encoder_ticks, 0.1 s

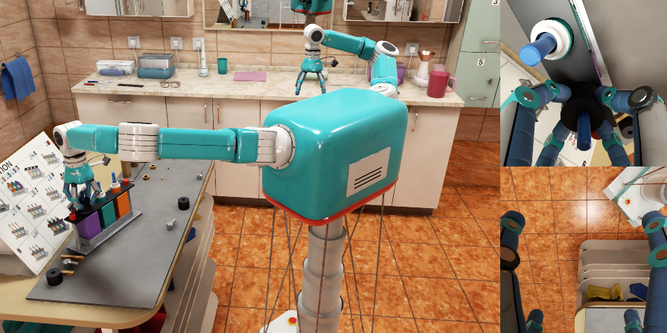R joints 86 76 -54 112 -69 105 149, 391 -299 319, 0 0 -100, 0 100 0, 126, tips 0 -73 123, 72 0 123, 0 72 123, -72 0 123. L joints 75 95 -89 73 -72 78 -143, 406 644 162, -1 0 -100, -70 -71 0, 35, tips 0 23 123, 25 0 123, 0 -25 123, -24 0 123. Torso joints 494. Base. Camera -766 980 868, 68 -57 -47, -64 -77 0
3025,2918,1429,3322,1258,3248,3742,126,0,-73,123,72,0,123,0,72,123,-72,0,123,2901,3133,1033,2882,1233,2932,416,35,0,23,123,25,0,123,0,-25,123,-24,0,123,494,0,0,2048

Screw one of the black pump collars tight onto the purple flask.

3025,2917,1428,3321,1258,3248,3742,126,0,-73,123,72,0,123,0,72,123,-72,0,123,2900,3136,1032,2886,1233,2929,416,39,0,27,123,27,0,123,0,-27,123,-26,0,123,494,0,0,2048
